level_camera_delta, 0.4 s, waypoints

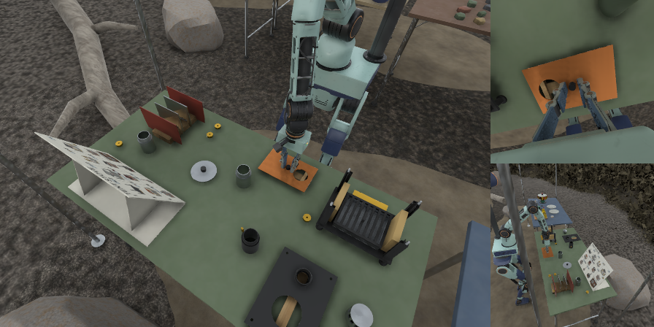R 164 825 615, 1 100 0, -84 1 55, 26. Base. Camera 866, 0 80 60, 100 0 0

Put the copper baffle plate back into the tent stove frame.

R500500500500500500480 B500500500
